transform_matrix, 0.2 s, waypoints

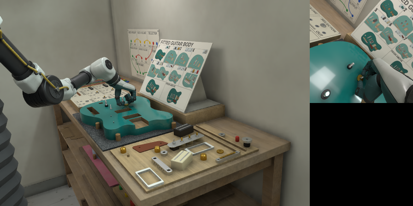R 570 -380 891, 1 0 -100, 76 -64 1, 8, tips 18 31 107, 18 63 108, 7 44 72, -10 42 64, -22 41 58. Base. Camera -585 -780 1272, 93 22 -30, 20 -98 -7
matrix: 0.645 0.764 0.007 0.570 0.764 -0.645 -0.001 -0.380 0.004 0.006 -1.000 0.891; gripper: 0.008; thumb: 0.018 0.031 0.107; index: 0.018 0.063 0.108; middle: 0.007 0.044 0.072; ring: -0.010 0.042 0.064; little: -0.022 0.041 0.058
base: 0.000 0.000 0.000

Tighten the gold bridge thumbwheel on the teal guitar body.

matrix: 0.646 0.763 -0.003 0.571 0.763 -0.646 0.000 -0.379 -0.001 -0.002 -1.000 0.892; gripper: 0.013; thumb: 0.019 0.027 0.107; index: 0.017 0.067 0.108; middle: 0.007 0.043 0.074; little: -0.022 0.039 0.059
